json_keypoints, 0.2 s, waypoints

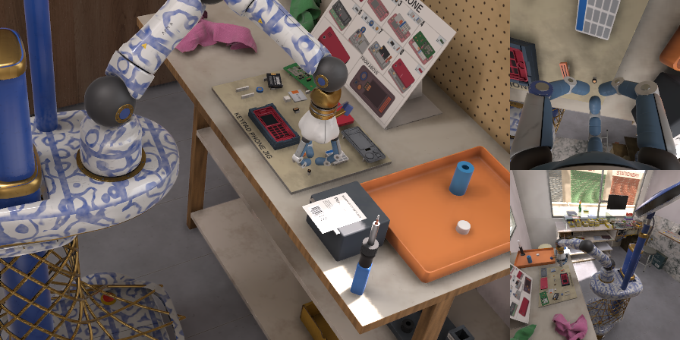R 486 -179 50, -1 0 -100, -13 -99 0, 15, tips 0 -17 132, 13 7 132, -13 7 132. Base. Camera -265 -1440 1351, 32 66 -68, 93 -35 10
{"arm": {"points": [487.2, -178.9, 169.7, 488.4, -161.2, 49.7, 483.7, -196.0, 49.7], "thumb": [0.0, -17.3, 132.4], "index": [12.6, 7.2, 132.1], "middle": [-12.9, 7.5, 132.1]}, "base": [0.0, 0.0, 0.000]}

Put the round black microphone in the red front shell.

{"arm": {"points": [487.0, -178.6, 169.7, 488.4, -160.5, 49.7, 483.5, -196.4, 49.7], "thumb": [0.0, -16.1, 132.6], "index": [14.3, 7.6, 132.6], "middle": [-13.8, 8.1, 132.4]}, "base": [-0.1, 0.1, 0.000]}
